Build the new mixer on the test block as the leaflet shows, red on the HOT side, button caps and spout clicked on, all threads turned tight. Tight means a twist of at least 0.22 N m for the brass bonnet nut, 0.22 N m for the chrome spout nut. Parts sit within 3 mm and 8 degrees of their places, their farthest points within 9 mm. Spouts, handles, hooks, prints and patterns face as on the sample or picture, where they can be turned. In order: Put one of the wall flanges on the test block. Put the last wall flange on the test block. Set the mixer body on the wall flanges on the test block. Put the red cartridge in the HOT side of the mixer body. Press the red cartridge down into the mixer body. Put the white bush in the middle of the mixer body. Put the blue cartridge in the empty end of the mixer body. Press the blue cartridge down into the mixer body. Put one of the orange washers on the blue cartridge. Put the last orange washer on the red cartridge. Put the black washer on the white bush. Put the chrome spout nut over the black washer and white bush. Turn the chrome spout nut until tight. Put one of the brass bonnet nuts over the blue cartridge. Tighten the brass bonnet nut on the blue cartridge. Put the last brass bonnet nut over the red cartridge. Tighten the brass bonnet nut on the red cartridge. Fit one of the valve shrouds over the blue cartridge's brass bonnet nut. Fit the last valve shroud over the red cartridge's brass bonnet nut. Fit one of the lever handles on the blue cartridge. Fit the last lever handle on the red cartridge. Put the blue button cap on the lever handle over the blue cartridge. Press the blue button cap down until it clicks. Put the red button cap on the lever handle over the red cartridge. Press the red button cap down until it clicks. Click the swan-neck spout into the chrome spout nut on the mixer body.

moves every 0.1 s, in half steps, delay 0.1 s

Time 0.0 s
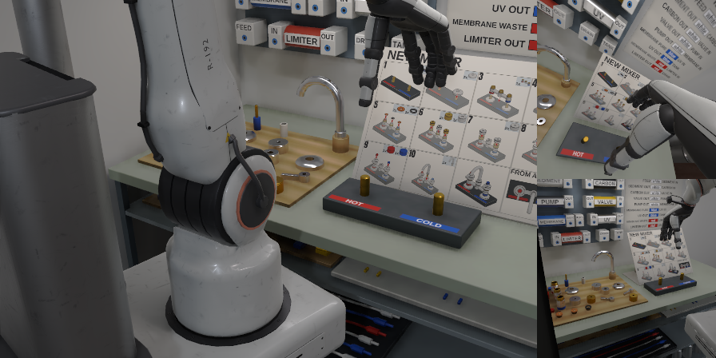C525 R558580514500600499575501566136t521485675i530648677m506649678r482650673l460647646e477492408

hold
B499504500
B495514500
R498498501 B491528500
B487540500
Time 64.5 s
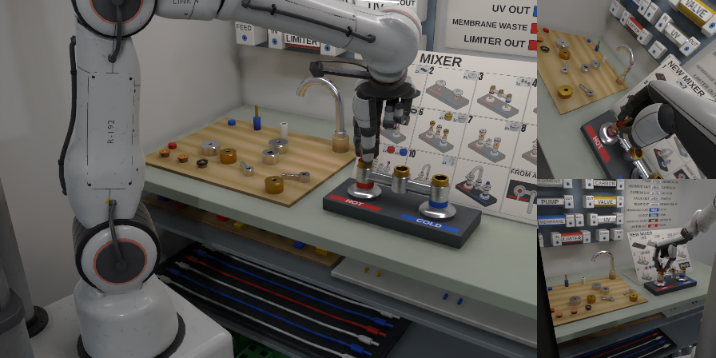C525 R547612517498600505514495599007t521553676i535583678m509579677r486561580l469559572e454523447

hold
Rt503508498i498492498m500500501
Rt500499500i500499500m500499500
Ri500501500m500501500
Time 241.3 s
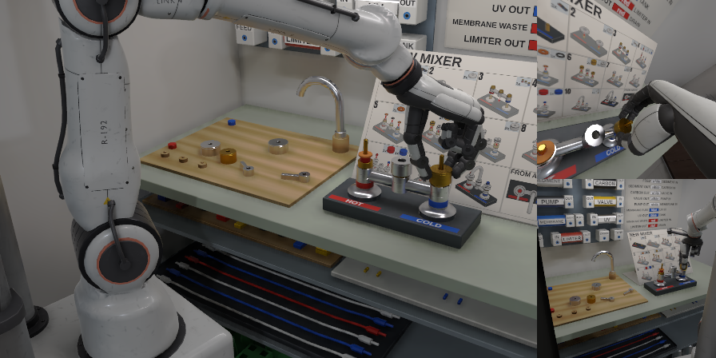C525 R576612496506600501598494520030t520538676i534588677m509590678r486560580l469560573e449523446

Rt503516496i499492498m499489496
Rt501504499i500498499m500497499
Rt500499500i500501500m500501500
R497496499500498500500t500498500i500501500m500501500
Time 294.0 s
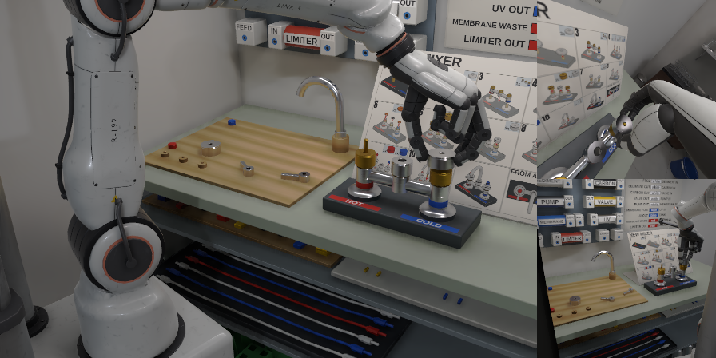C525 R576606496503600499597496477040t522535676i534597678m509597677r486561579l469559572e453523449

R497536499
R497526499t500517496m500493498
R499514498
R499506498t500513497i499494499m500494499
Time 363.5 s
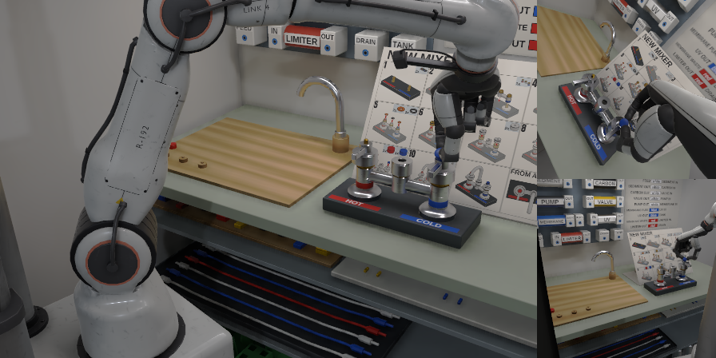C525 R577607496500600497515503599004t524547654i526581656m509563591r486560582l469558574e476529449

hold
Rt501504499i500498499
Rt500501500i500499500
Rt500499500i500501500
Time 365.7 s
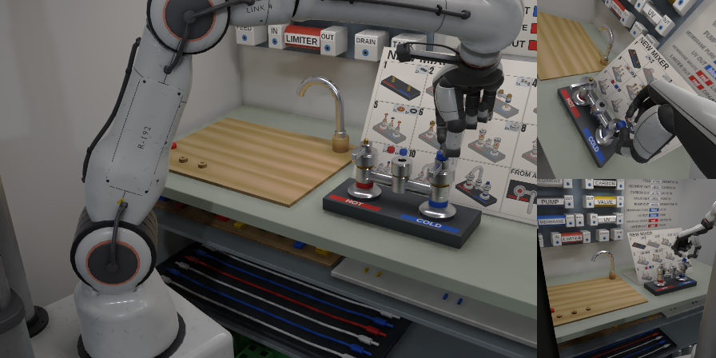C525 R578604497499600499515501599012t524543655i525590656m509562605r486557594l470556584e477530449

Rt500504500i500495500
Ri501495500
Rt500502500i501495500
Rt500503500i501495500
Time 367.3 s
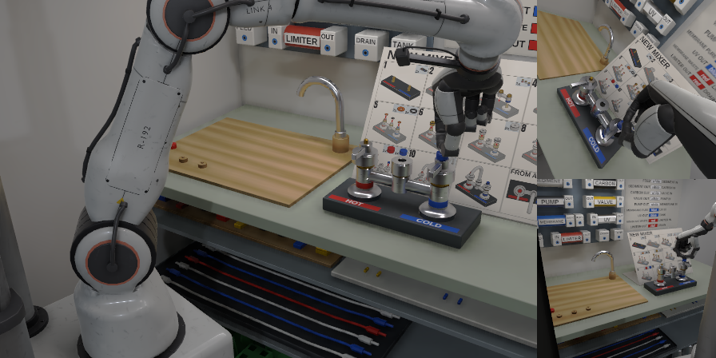C525 R577606497499600500515501599000t524557653i527573655m509561602r486557591l470556582e477530449

R498540496t505530482i505473481m500500495r500500496l501501496
R497542499r500500496
R501544497i505474483m500500496r500501496l500501497
R501546497m500500496r500501496l500501497
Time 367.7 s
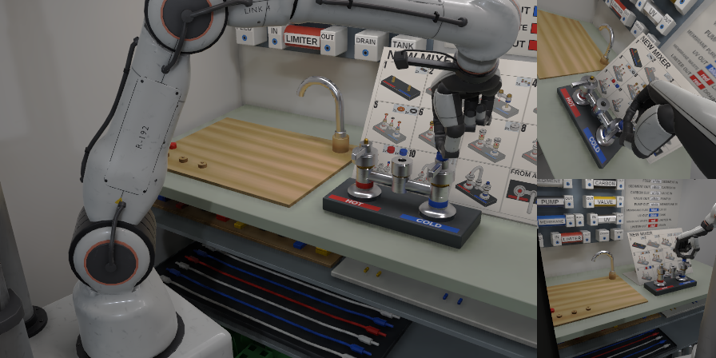C525 R577606497500600500515500599000t523558652i528572653m509561596r486557586l470557578e477529449

Rm500500496r499501496l500501497
R502544499499498503500t507529484m500501496r499501496l500501497
R502536499m500501497l500501497
R501524497i505475484
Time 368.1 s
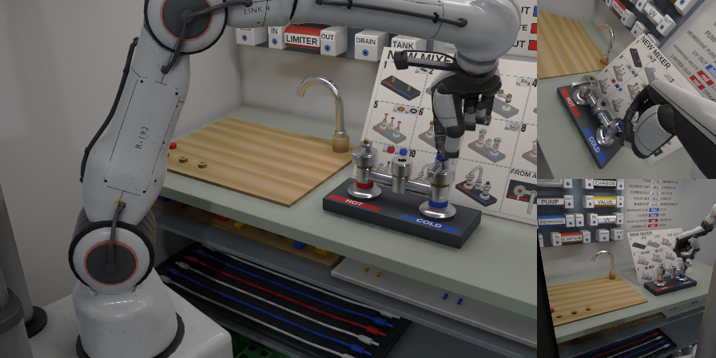C525 R577606497499600500514500599000t523558652i528572653m509562591r486558581l469559574e477530449

R501506497t505519490i503484490m500500503r500500502l501499502
R502490499t503500499i500503499m499499510r500499505l502496504
R502484499t502485503i497517502m500499508r500499511l501497510
R497482499t501484504i497519503m500500505
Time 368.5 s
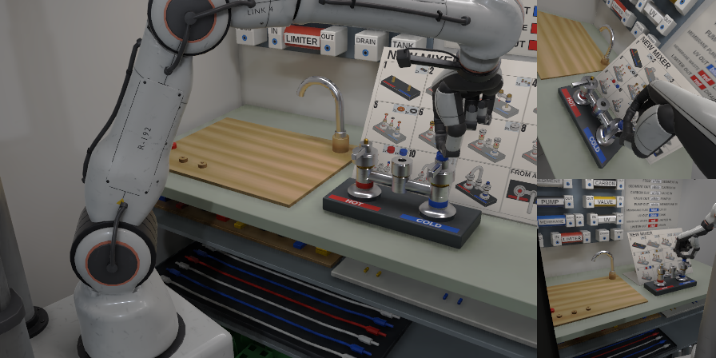C525 R578605497498600500514501599000t524557652i527574654m509561597r486557584l470556576e477530449

R497488499t500487502m500500503l500500506
Ri499505501m500500503r500500503
Rm500500506r500500502l500500502
Rm500500503
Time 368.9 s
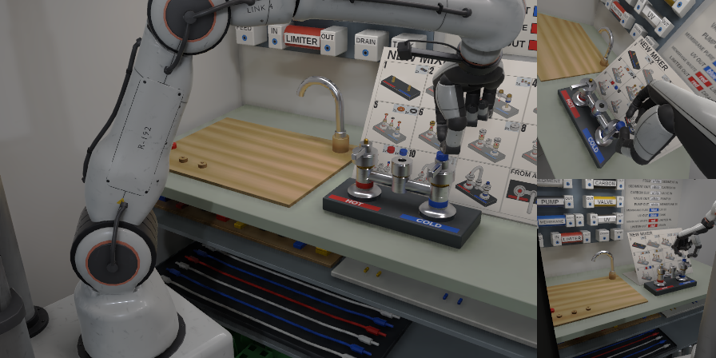C525 R578603497498600500514501599012t524543654i525591657m509561601r486557593l470555584e477530449

Rm500501503
hold
hold
R499504498500502500500
R499510498
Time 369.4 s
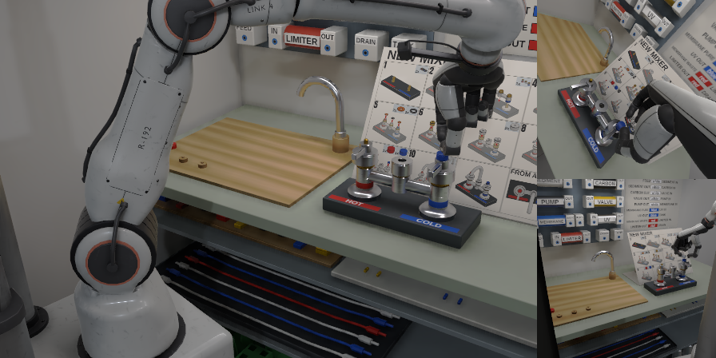C525 R578604497498600500515501599013t524543654i525591657m509562605r486557593l470555585e477530449

R497516499
R496518497499500498500
R496514497
R499506498
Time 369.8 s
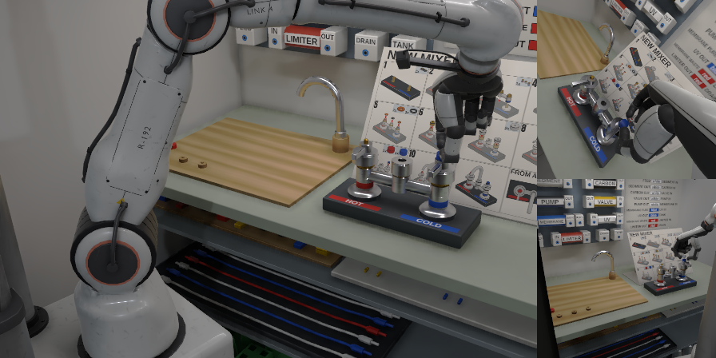C525 R577608496499600499515501599013t524543654i525591657m509562605r486557593l470555585e477530449

R499502498
Rt500503500i500497500
R497500499t500505500i501495500
Ri501495500
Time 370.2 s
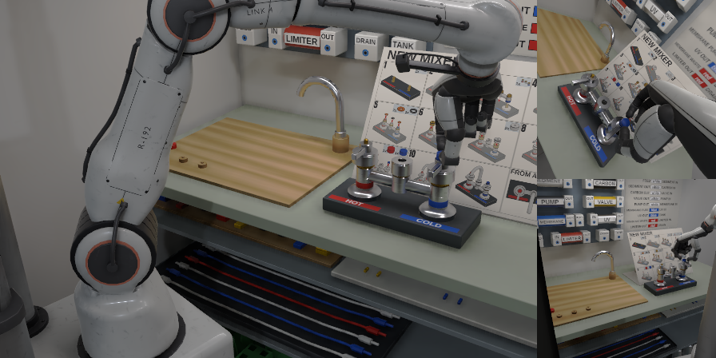C525 R577608496499600499515501599009t524545654i525589657m509562605r486557593l470555585e477530449

Ri501495500
Rt500497500i500495500
Rt500498500i500499500
Rt500501499i500498498m500500498r500500498l500500498
Rt501504498i501497497m500499495r500500496l501501496
Rt500504499r500500496
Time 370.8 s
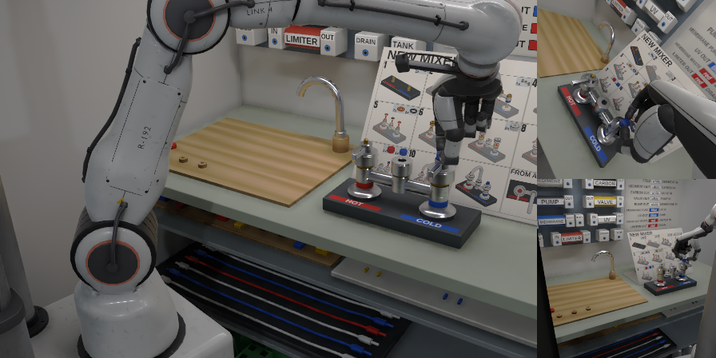C525 R577608496499600499515501599007t524546654i525585656m509562604r486557592l469555584e477530449

R497496499t500504499i500495499m500500495r500500496l501501496
R497494499i500496499m500500495r500500496l501501496
Rr500501496
R499494498t501504499i501495498m500500496r500501496l500501497
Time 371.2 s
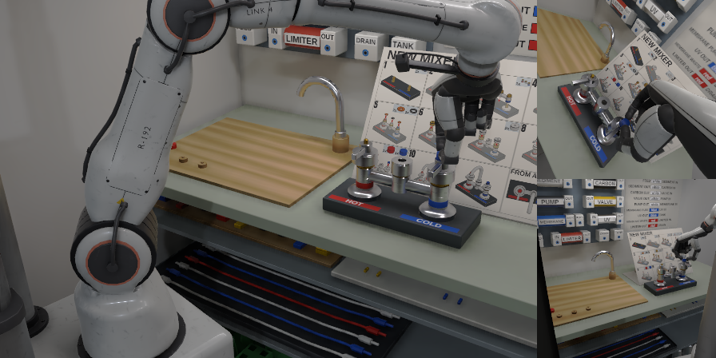C525 R577608496499600499515501599004t524547654i525584657m509562597r486557587l470557578e477530449

Rm500500496r500501496l500501497
Rm500500496r500501496l500501497
Rt500503499m500501497r499502498
Rm500502499
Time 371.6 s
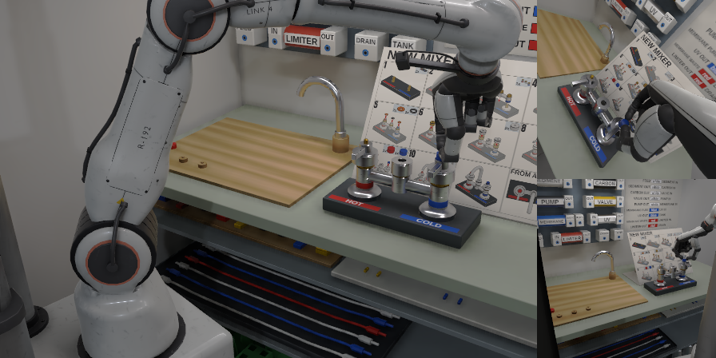C525 R577607496499600499515501599003t525548654i526583656m509562592r486558582l470558575e477530449

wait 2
Rt500501499i500498499m500499500
Rt500499500i500499500
Ri500501500
Rt500498500i500502500
Rt500497500i500503500
R497498499t500496500i500503500
R497488499t500496500i499507500m500500505r500499503l500498503
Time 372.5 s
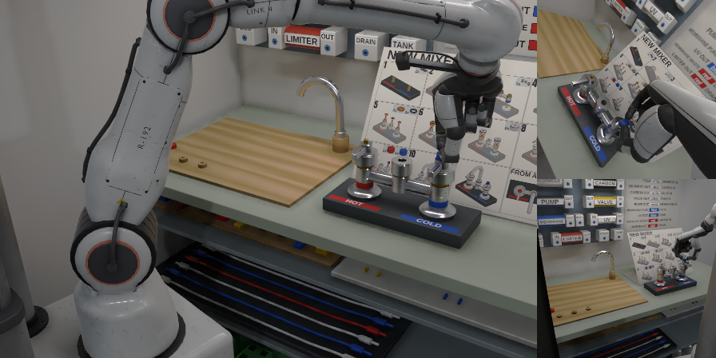C525 R577607496499600499515501599008t524545654i525586656m509562592r486559582l470558574e477530449

R495480503t500500501i499503500m500500508l501497504
R480476514501498502500t500496501i499506500m499500509r501496505l501496505
R461480529m499500508r500497505l501498504
R438488547500498504500m500499505r500498504
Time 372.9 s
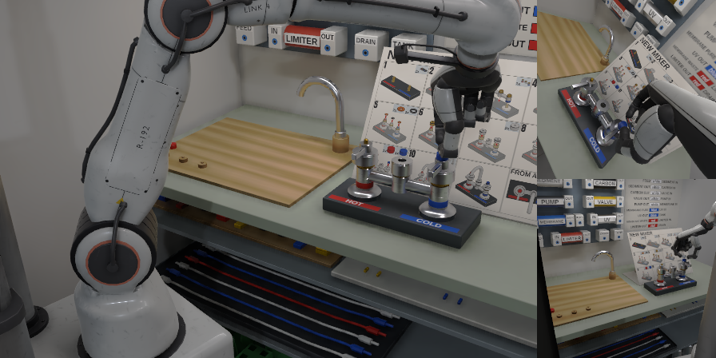C525 R575604498498600500514501599014t524542655i524592656m509562600r486556587l470555579e474528449

R422494559500496504500m500500503r500500503l501500502
R415498563500494504500m500500502r500500503l501500502
R411498564501494506500r500501502l500500502
R414498565502496508500r500501502
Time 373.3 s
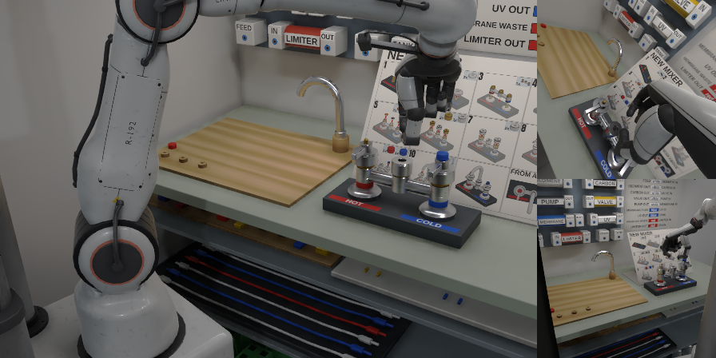C525 R558603511495600499511502599017t524539655i524594656m509562605r486555591l470554582e463525450

R414498565502496508500r500501502l500501502
R413498563501494506500
R413498563503494505500
R416498564503496505500
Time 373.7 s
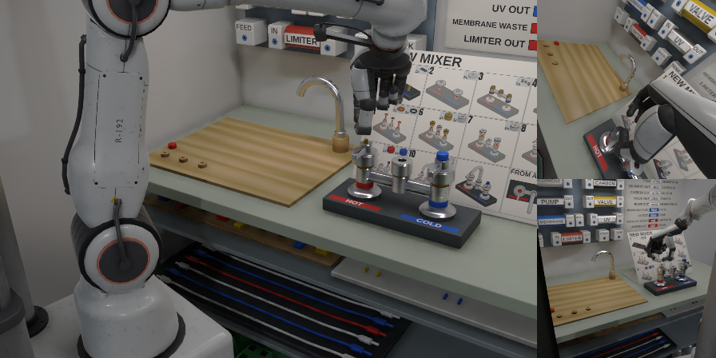C525 R539603526491600498507502600017t524539655i524594656m509562605r486556593l470555584e454524449

R414498565502496508500
R414498565502496508500
R414500565504496507500
R415498563503496505500
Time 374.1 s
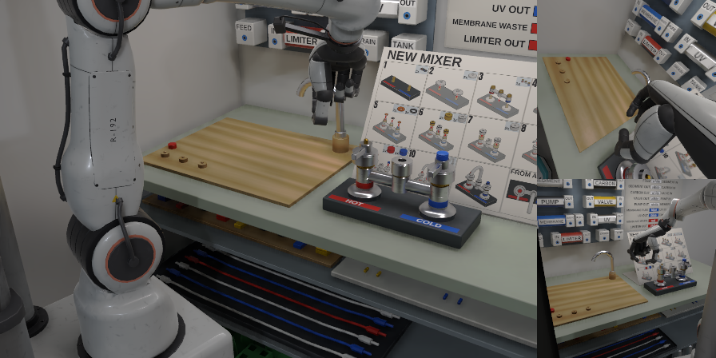C525 R520603540486599498504502600017t524539655i524594656m509562605r486557593l470555584e449523448

R415498563503494505500
R414498565504494507500
R416500564502496508500
R416500564502496508500
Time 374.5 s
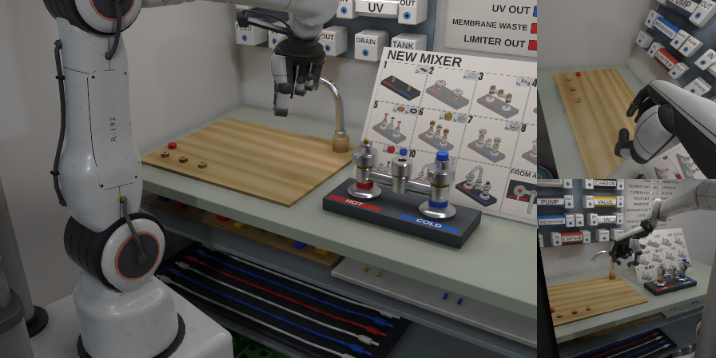C525 R501603555482598498500502600017t524539655i524594656m509562605r486557593l470555584e448523449

R414498565504496507500
R414498565503496505500
R416498564503496505500
R415500567502496508500
